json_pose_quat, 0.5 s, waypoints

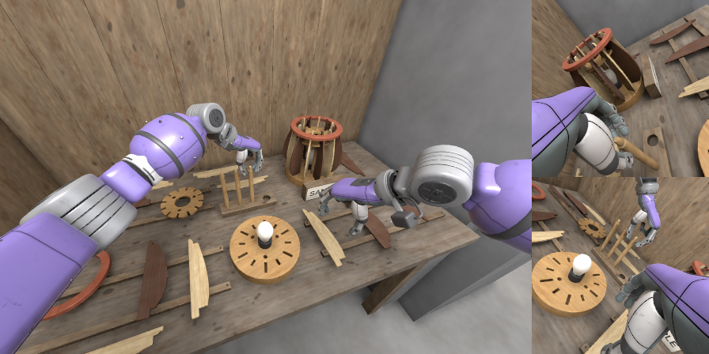R 434 -186 181, 2 2 -100, 78 62 2, 62, tips 15 8 124, 24 86 126, 6 85 125, -10 40 66. L 651 23 167, 0 0 -100, -60 80 0, 23, tips 15 -27 125, 24 -65 126, 6 -65 125, -10 -40 66. Base. Camera 147 -4 559, 77 -4 -64, -5 -100 0
{"right": {"position": [0.434, -0.186, 0.181], "rotation": [0.004, 0.433, 0.901, 0.011], "gripper": 0.062, "thumb": [0.015, 0.008, 0.124], "index": [0.024, 0.086, 0.126], "middle": [0.006, 0.085, 0.125], "ring": [-0.010, 0.040, 0.066]}, "left": {"position": [0.651, 0.023, 0.167], "rotation": [0.001, 0.318, -0.948, 0.000], "gripper": 0.023, "thumb": [0.015, -0.027, 0.125], "index": [0.024, -0.065, 0.126], "middle": [0.006, -0.065, 0.125], "ring": [-0.010, -0.040, 0.066]}, "base": [0.000, 0.000, 0.000]}

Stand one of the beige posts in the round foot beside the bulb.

{"right": {"position": [0.434, -0.186, 0.180], "ring": [-0.010, 0.041, 0.066]}, "left": {"position": [0.651, 0.023, 0.162], "rotation": [0.001, 0.319, -0.948, 0.000], "gripper": 0.005, "thumb": [0.015, -0.037, 0.125], "index": [0.024, -0.055, 0.126], "middle": [0.006, -0.056, 0.125], "ring": [-0.010, -0.041, 0.065]}}
